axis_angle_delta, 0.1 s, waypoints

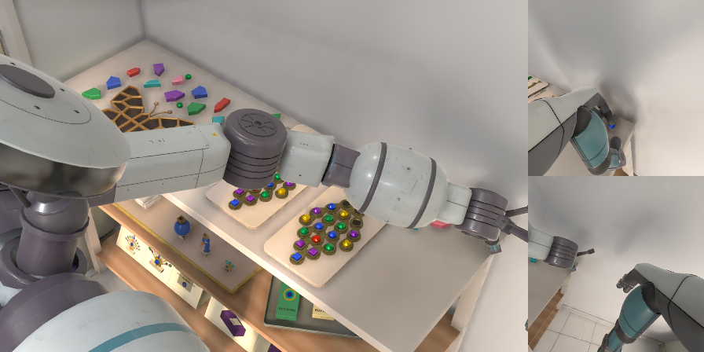R 719 -381 264, 0 0 -100, 100 0 0, 119, tips 21 -14 152, 30 130 154, 6 130 155. L 958 -138 11, 29 -23 -93, -54 -84 4, 15, tips 24 -33 133, 26 -83 135, 9 -54 93. Base. Camera 2 -543 1083, 45 56 -69, 77 -64 -1

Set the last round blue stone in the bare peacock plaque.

right position: 0.0 0.0 0.0
left position: -2.1 0.1 -0.4; rotation: -0.75 0.66 -0.01 0.1; gripper: 1.5; thumb: 0.0 0.1 0.1; index: 0.0 0.1 0.0; middle: 0.0 0.0 0.0
base: 0.0 0.0 0.0
